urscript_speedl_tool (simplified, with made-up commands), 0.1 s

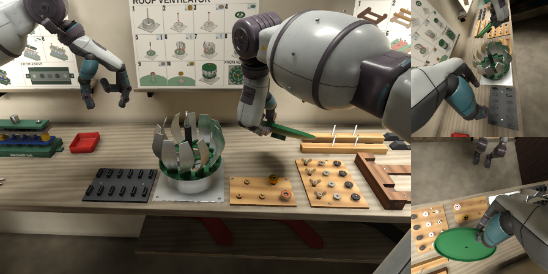R 159 374 620, 48 73 49, -57 68 -46, 0, tips 20 48 152, 25 68 154, 9 56 79. L -275 309 656, -14 97 -17, -88 -20 -43, 38, tips 21 -18 153, 21 -98 154, 9 -55 93. Base. Camera 574, -2 55 84, 100 3 0

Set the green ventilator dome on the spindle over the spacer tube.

right: speedl(in_tool([-0.006, -0.053, -0.040, -0.25, 0.07, 0.24]), a=5)
right: rq_move(254)
right: set_thumb([0.000, 0.000, 0.000])
right: set_index([0.000, 0.000, 0.000])
right: set_middle([0.000, 0.000, 0.000])
left: speedl(in_tool([0.050, -0.055, -0.065, 0.21, 0.40, -0.23]), a=5)
left: rq_move(173)
left: set_thumb([0.000, 0.000, 0.000])
left: set_index([0.000, 0.000, 0.000])
left: set_middle([0.000, 0.000, 0.000])
set_base([0.000, 0.000, 0.00])
